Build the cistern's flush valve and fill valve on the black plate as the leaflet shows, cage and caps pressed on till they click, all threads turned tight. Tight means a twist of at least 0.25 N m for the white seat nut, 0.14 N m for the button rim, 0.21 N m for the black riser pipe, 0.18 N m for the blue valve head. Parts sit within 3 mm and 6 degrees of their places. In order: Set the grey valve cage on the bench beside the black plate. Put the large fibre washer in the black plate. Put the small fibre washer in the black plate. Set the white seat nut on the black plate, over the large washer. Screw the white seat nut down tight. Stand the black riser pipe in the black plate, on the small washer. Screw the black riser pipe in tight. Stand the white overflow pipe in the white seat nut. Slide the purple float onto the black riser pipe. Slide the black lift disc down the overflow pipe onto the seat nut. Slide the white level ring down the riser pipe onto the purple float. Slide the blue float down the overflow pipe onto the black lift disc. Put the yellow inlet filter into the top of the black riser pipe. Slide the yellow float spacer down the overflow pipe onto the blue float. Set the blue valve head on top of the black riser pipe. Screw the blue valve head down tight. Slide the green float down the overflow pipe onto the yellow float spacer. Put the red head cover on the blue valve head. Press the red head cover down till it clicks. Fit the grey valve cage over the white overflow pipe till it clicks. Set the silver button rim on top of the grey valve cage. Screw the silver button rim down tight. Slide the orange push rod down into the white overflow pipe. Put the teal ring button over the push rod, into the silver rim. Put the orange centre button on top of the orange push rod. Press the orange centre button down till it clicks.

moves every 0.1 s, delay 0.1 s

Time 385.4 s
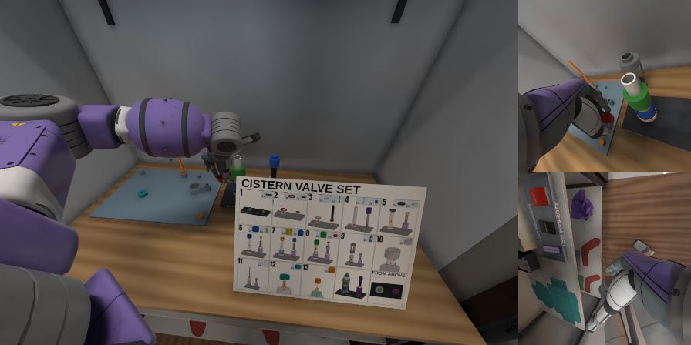C537 R529666226425512565521598506096t515488623i521606624m504606625r487607622e541586139 L468590362500600500562500422022t516472624i524436625m506435625r490458558e413529317 E535537

hold
L501487500
L502474501500501500500
L509463503500504500500
L519460506500508500500
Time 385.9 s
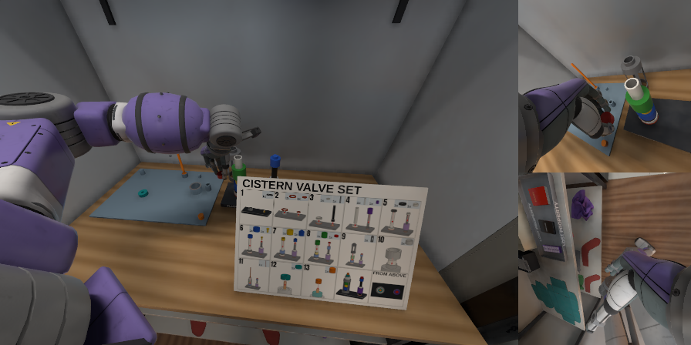C537 R529666226425512565521597506096t515488623i521606624m504606625r487607622e541586139 L468584362501600500562500421022t516472624i524436625m506435625r490458558e412528317 E535537

L534467510500513500500
L545478514500516500500e530483514
L552489517500518500500
L554496518500519500500
L550502516500517500500
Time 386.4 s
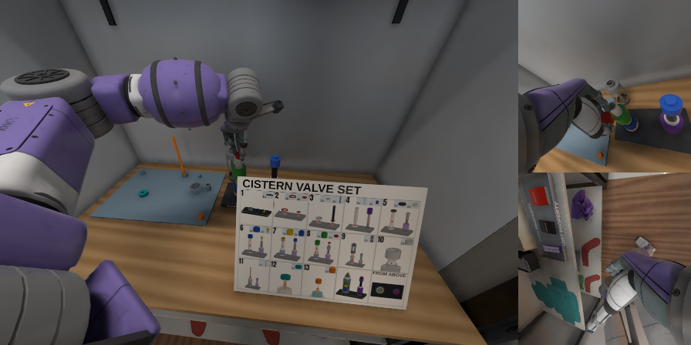C537 R529667226425512565521597506096t515488623i521606624m504606625r487607622e541586140 L489570369500600500539500408022t516472624i524436625m506435625r490458558e428521324 E535537

L545502514500513500500
L535502511500509499500
L527501509501505499500e522497506
L514501505e512497502
hold
